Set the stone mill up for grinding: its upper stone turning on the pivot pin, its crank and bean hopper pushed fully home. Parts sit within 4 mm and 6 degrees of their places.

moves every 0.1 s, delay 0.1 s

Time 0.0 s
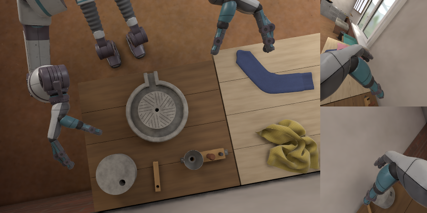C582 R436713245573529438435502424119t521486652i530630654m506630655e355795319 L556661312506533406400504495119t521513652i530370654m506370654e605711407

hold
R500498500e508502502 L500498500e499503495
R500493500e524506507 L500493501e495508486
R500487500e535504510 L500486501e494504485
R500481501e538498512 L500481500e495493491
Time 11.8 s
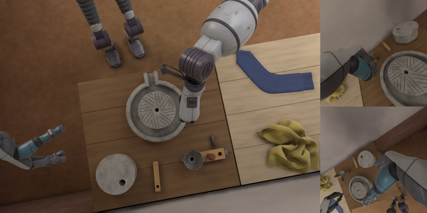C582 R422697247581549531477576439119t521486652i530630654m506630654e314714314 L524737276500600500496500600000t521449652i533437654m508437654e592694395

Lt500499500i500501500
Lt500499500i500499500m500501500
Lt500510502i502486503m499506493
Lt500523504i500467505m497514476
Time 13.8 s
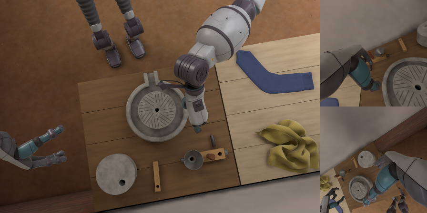C582 R422697247581550531477576439119t521486652i530630654m506630654e314714314 L531742272498600496457502590041t522485650i522402646m508445593e589700392

L514511492499481501500t502493485i502509492e493507490
L514512491499481501500t501493492i502509497
L515513491499481500500t500492497i501506499
L515512491499481500500t500492500i500502500
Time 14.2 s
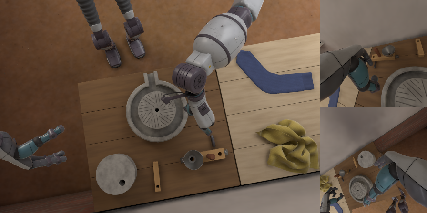C582 R422697247581550531477576439119t521486652i530630654m506630654e314714314 L537747269497600494434502575024t524474634i525414635m508445593e586703389

L515512491499481500500t500499499i500504498m500500499
L515511491498481500500t500505500i500502500m500501500
L515511491498481500500t500503500m500500501e490507487
L515512491499481500500t500497500m500500501
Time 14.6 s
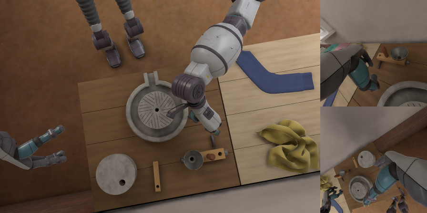C582 R422697247581550531477576439119t521486652i530630654m506630654e314714314 L543752265498600491416503554021t524473633i526417635m508446593e582708384

L515512491499481500500
L514512491499481501500t500495500
L514511492499481501500t501496498i501505498m500500498
L513509492499481500500t500501500i500501500m500500499
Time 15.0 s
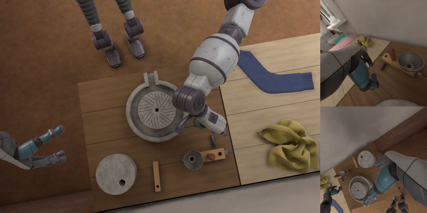C582 R422697247581550531477576439119t521486652i530630654m506630654e314714313 L550757261498599489404501528016t524468633i526417635m508446593e577712379

L512509493499481500500t500501500e487505485
L510509493499481500500t500500501i500498501m500500501
L510509493499481500500
L509513494499483500500i500499500
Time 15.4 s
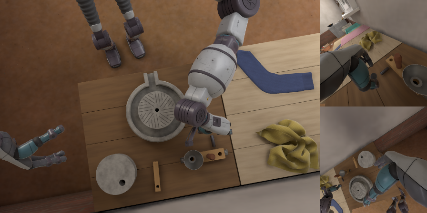C582 R422697247581550531477576439119t521486652i530630654m506630654e314714314 L555760259500599487400501501015t524467633i526418635m508446592e572715373

L509519493499485500500
L506523494499489500500
L503524495e491507495
L501516497
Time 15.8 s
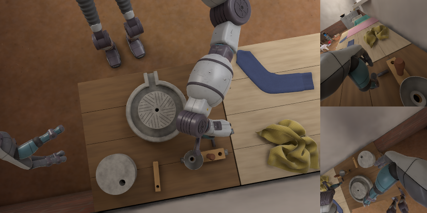C582 R422697247581550531477576439119t521486652i530630654m506630654e314714314 L558767256502599487401500483015t524467633i526417635m508446593e565719368

L500507499500500500500
hold
hold
hold
L501512499
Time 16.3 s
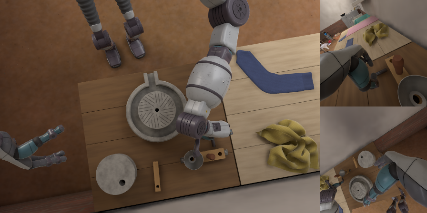C582 R422697247581549531477576439119t521486652i530630654m506630654e314714314 L558771255502599487402500482015t524467633i526417635m508446593e564720367

L501523499
L501527499
L501522498499500500500
L500517498
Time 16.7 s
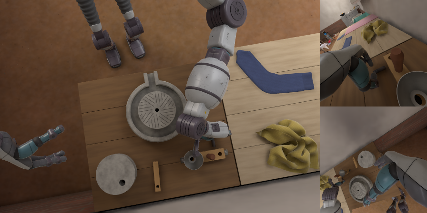C582 R422697247581549531477576439119t521486652i530630654m506630654e314714314 L558779255502599487402500482015t524467633i526417635m508446593e562723368

L499513499e499502500
hold
L500505500
hold
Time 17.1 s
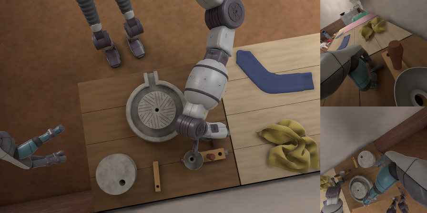C582 R422697247581549531477576439119t521486652i530630654m506630654e314714314 L558783255502599486402500481014t524466633i526417635m508446593e562724367

hold
L500503500t500497501i500503501
L500501500t500496501i500504501
Li500504501
Lt500497500i501505500
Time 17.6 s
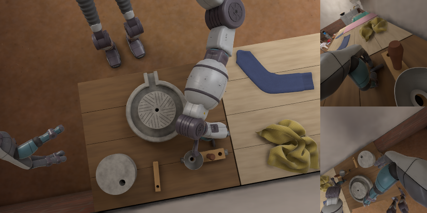C582 R422697247581549531477576439119t521486652i530630654m506630654e314714314 L559783255502599486402500481010t524463633i526420635m508446593e562724367

Li501505500
Li501505500
Lt499498500i500505500
L500501500t499497500i500505500
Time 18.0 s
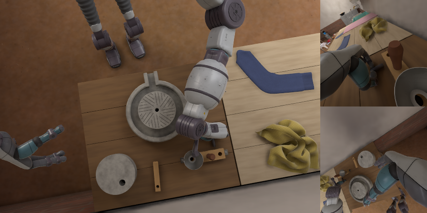C582 R422697247581549531477576439119t521486652i530630654m506630654e314714313 L558783255502599486402500481005t525461633i527426635m508446593e562724367

Lt500497500i500504500
Lt501500500i500500499
Lt501498499i501502499m500500497
Lm500501496
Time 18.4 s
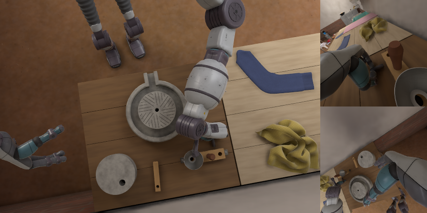C582 R422697247581549531477576439119t521486652i530630654m506630654e314714313 L559783255502599486402499481002t524460633i527428635m508446593e562724367

Lt500497499i500504499m500500496
Lm500500496
Lm500500496
Lt500496499m500500496
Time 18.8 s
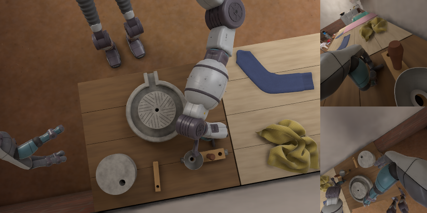C582 R422697247581549531477576439119t521486652i530630654m506630654e314714313 L559783255502599486402499481002t524460633i527429635m508446587e562724368

hold
L500500500m500500497
L500498500
L500495500m500499497
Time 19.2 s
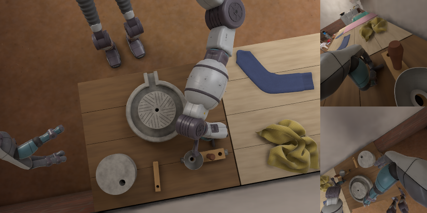C582 R422697247581549531477576439119t521486652i530630654m506630654e314714313 L558783255502599486402499482001t524459633i527429635m509446583e562724368

L500492500
L500490500
L500490500
L500490500
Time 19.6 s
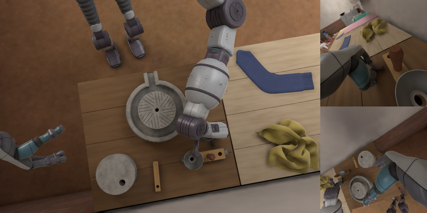C582 R422697247581549531477576439119t521486652i530630654m506630654e314714313 L558780255502599486402499482001t524458633i527429635m509445581e562723368

L500490500t501497499i501504498
L500491499
L500493499
L500496500t500498499i500502499m500500502
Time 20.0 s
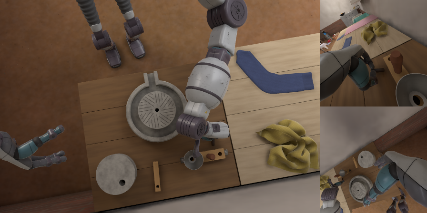C582 R422697247581549531477576439119t521486652i530630654m506630654e314714313 L558776254502599486402499482001t524459633i527429635m509445581e563722367

Lm500500503
hold
Lm500500502
hold
hold
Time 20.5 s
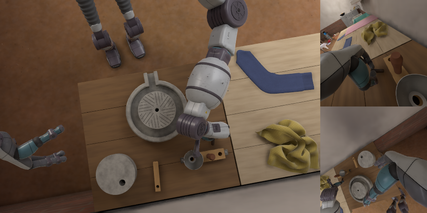C582 R422697247581549531477576439119t521486652i530630654m506630654e314714313 L558775254502599486402499482001t524459633i527429635m509445584e563721367

L500498499
L500496498
L500494497
L500495497
L500495496
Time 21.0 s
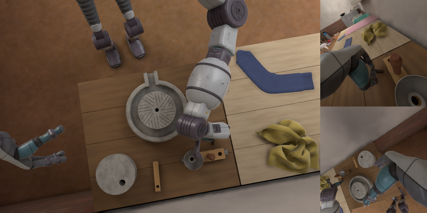C582 R422697247581549531477576439119t521486652i530630654m506630654e314714313 L559774254502599486402499482001t524459633i527429635m509445584e563721367

L500495496
L500495497
L500496498
L500496498
